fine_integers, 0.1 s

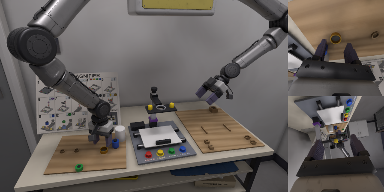R -35 -195 231, -4 71 -70, -100 -4 2, 76. L -38 301 68, 0 0 -100, 52 86 0, 52. Base. Camera -713 288 584, 88 -24 -41, -25 -97 1
-3476,-19527,23118,-17883,17414,7713,7577,-3836,30103,6771,8405,30242,-50,5178,0,0,0

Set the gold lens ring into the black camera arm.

-3479,-19550,23123,-17873,17431,7700,7577,-3878,29981,5076,8558,30275,21,5178,-3,2,-2
